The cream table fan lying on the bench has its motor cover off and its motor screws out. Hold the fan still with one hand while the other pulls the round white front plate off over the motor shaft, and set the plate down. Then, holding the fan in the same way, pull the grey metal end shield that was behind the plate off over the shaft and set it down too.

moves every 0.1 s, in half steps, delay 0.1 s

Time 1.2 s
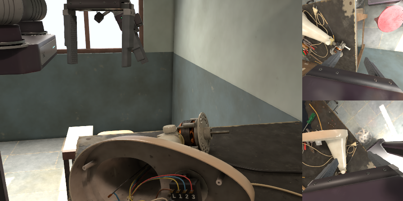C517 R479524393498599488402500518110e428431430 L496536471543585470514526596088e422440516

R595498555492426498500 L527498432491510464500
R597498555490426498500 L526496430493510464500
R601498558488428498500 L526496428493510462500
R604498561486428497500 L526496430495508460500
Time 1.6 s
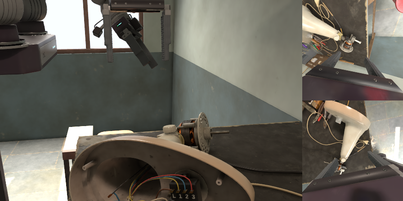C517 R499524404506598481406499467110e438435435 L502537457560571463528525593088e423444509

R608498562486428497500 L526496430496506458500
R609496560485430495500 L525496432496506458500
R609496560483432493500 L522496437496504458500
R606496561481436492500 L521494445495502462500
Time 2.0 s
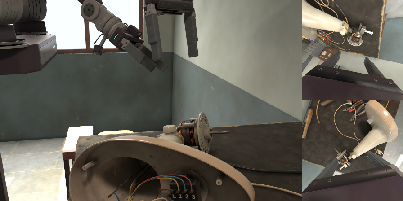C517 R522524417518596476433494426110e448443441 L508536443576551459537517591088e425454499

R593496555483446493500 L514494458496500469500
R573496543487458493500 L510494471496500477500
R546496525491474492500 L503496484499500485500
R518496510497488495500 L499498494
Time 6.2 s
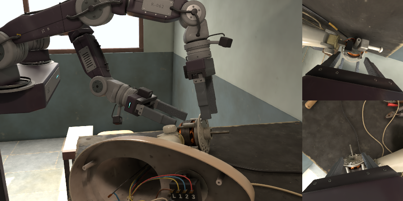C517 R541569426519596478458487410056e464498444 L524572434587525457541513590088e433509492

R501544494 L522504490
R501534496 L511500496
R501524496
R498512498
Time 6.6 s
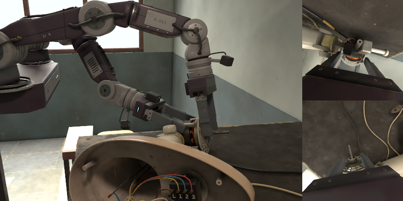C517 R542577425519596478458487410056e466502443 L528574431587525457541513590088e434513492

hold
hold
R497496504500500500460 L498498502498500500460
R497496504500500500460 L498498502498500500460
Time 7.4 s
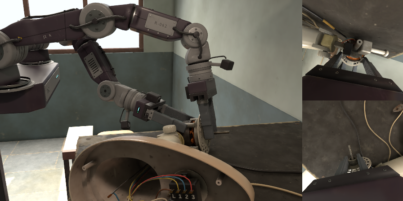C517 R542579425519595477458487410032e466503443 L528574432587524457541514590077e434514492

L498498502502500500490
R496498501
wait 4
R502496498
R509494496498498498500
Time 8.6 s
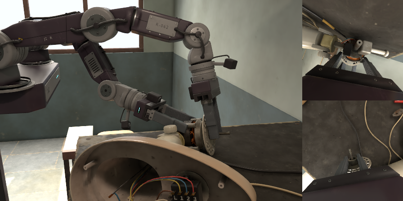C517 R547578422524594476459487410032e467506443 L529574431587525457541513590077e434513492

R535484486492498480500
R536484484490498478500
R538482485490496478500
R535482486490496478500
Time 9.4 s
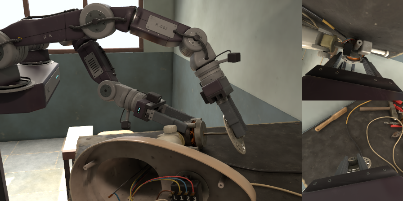C517 R562573416549580466459487410032e466503443 L529574431587525457541513590077e434513492

hold
hold
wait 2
R494496501
hold
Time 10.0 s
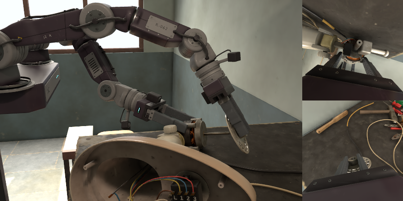C517 R562572416550580466459487410032e466503443 L529574431587525457541513590077e434513492

hold
hold
R506498523501500494500
R515498548502500488500 L496498501
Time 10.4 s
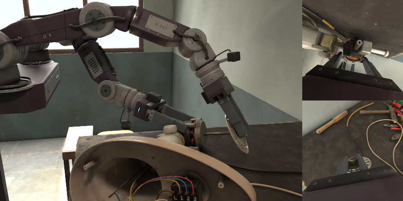C517 R563572417551579466458488410032e466502444 L529574431587525457541513590077e434513492

R524498574501502484500 L498498502502500502500
R526502588501502482500
R520510596502502480500 L496498501502502502500
R511518592504502480506
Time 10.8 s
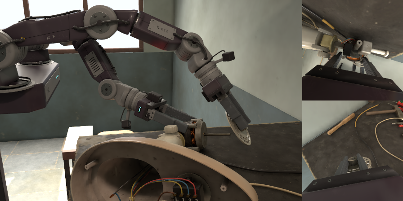C517 R568574434559573466456494410032e466505453 L529574431586527457541513590077e434513492

R503524578503502484500 L496498501
R499526559502500488500 L496498501502502502500
R488526539
R477526522 L496498501502500502500
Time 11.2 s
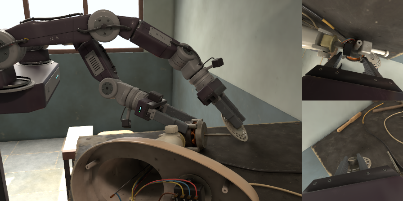C517 R568580447565568467455500411033e466507459 L529574431586529457541513590077e434513492

R473528515
R473532511 L496498501502500502500
R478532506
R483528505500502500519 L496498501502500502500
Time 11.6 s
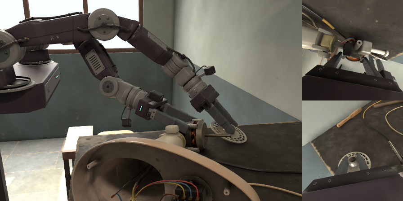C517 R564586449566568467455500410033e465506461 L530574431585530458540513591077e434513492

R489516504 L498498502502500502500
hold
R496498501
L496496501500502500500
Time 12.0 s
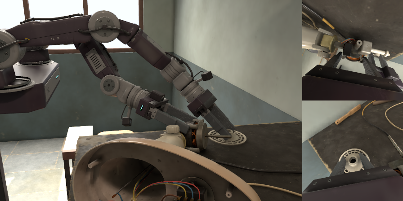C517 R563589450565568467455500411052e465507461 L530574431585532458540513591077e434513492

hold
hold
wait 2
R498470500 L496496501500500500500
R497444495500500502500 L496496501502500502500
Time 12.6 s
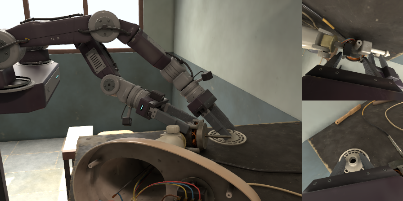C517 R563588450565568467455500411052e465506461 L530574431585532458540514591077e434512492

R485422485499498506500 L496496501
R469416472500498512500 L496496501
R451416456502498521500 L496496501502502502500
R440428444501498527540
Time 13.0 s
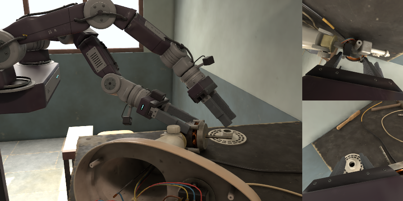C517 R560573445562572467456497410052e461491457 L530574431584534458540514591077e434512493

R431446436502498531540 L496498499502500502500
R429464433502498531540
R438482441501498527513
R452492452502498523500
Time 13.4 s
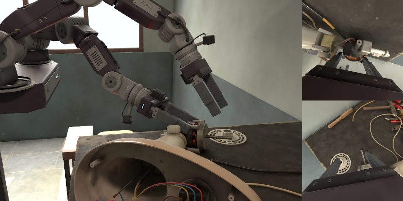C517 R547563432547583469459490409094e455481449 L530574431584535458540514591077e434512493

R471498472501500515500
hold
hold
hold
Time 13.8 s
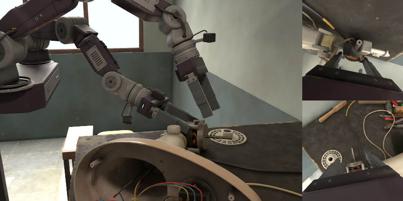C517 R542563427540587470460487409094e455480447 L530574431584535458540513591077e434512493

L498496500
hold
R498498500
R500498500
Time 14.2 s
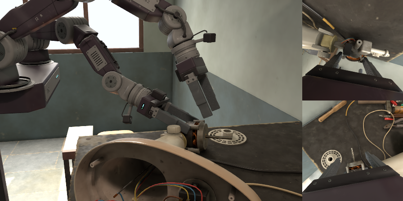C517 R542563427540587470460487409094e455480447 L530574431584536458539513591077e434512493

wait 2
L496496499
hold
R496500501
R487516502
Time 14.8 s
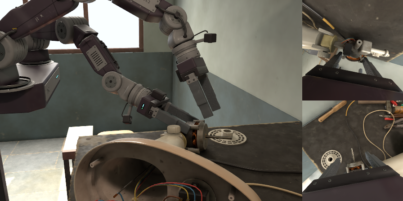C517 R543563427540587470460487409094e455481447 L530574431584536459539513591077e434512493

R479534504
R477548506
R479554504500498500500
R488552498
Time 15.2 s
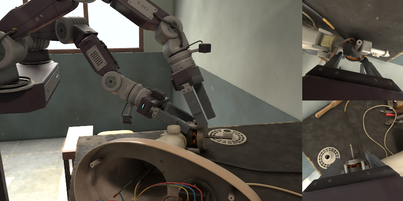C517 R539572427540587470461487409094e456481447 L530574431584536458539513591077e434512493

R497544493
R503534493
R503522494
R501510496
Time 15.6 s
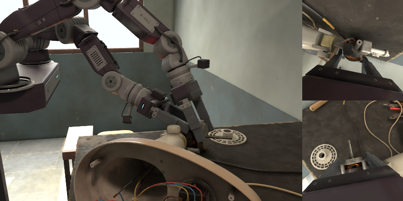C517 R539580426540587470461487409094e459486447 L530574431584536459539513591077e434512493

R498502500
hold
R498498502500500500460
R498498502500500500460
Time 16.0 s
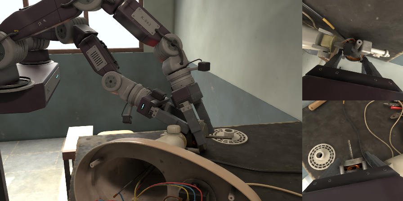C517 R540581426540587470461487409094e459486446 L530574431584536459539513591077e434512493

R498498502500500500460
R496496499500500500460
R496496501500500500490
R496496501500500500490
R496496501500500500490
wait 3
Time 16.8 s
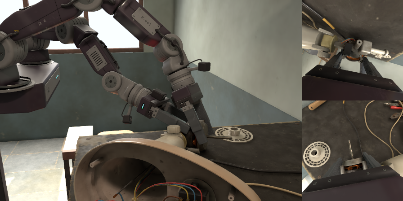C517 R540581426540587470461487409078e459486447 L530574431584536458539513591078e434512493

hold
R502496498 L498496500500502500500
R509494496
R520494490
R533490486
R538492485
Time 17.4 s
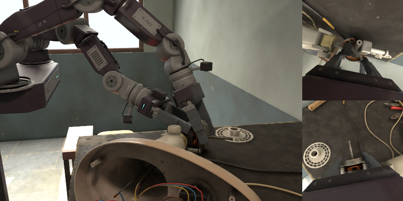C517 R543581424539587470461487409078e461490446 L531574431583536458540513591078e434512493

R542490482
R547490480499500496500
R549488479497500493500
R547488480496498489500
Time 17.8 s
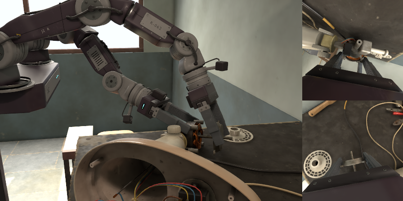C517 R552580420540587470461487409078e465500444 L531574431583536458540513591077e434512493

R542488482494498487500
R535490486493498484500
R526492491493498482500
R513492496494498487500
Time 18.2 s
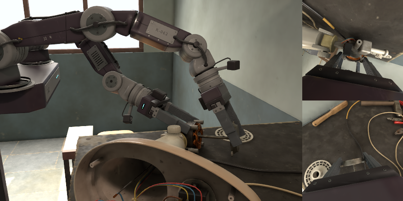C517 R561578417548582468461487409078e466505443 L531574431583536458540513591077e434512493

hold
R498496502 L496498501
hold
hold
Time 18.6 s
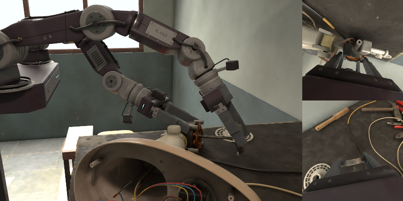C517 R562578416551579467461487409078e466504443 L531574431583536458540513591077e434512493

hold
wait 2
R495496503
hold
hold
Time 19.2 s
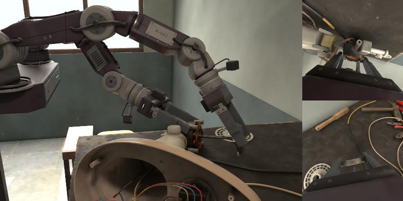C517 R562578417551579467461487409078e466504443 L530574431583536458540513591077e434512493

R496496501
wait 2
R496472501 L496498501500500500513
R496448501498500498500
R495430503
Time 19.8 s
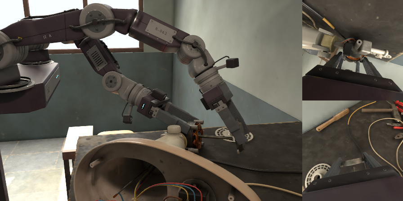C517 R562573416552579466461487409078e465501443 L530574430583536458540513591091e434512493

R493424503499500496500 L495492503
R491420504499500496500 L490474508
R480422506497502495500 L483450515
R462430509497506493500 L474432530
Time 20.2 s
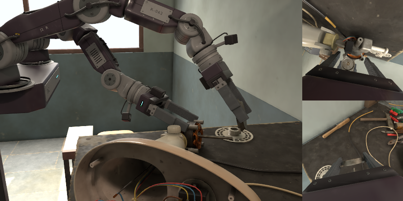C517 R561560417554577466460487409078e463494443 L529571431583536458540514591090e434510493

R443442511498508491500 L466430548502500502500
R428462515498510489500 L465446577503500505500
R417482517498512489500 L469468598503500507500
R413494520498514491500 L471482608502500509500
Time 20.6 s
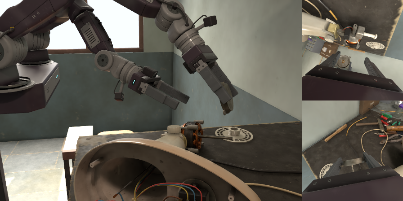C517 R549550419557572461454489412078e453477446 L523559443583538458540513591090e431491498

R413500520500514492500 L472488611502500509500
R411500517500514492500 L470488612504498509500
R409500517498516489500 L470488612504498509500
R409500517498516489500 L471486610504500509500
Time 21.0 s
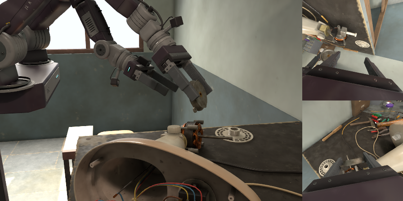C517 R529549423559567455444493417078e439464450 L516556468580544459539514591090e428475513

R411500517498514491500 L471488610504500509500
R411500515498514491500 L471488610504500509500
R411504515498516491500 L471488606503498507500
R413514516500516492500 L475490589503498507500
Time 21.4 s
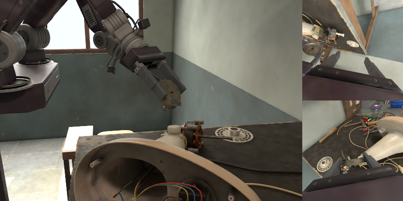C517 R511549426559562448436496423078e430459454 L510554490577549460538514591090e424467526

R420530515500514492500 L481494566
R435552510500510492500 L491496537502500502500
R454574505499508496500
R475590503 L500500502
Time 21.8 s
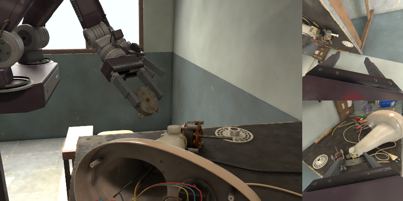C517 R498559428558559444430500428078e434461459 L507553499576551460538514591090e422464531

R489594502500502500507
R496588501
R496576501
R491556504
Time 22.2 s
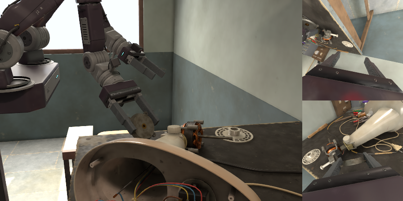C517 R497576428557558443430500429078e445472464 L508553499576551461538514592090e422464531

R488538512
R482528517
R478526518
R483526515
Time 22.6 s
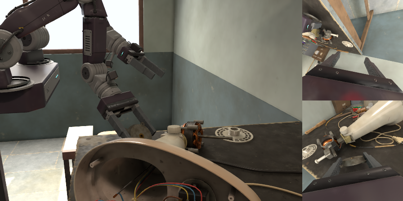C517 R494585432558558443430500429079e452482469 L507553499577551461538514592090e422464531

R488522510500500500517
R493512507500500500500
hold
hold
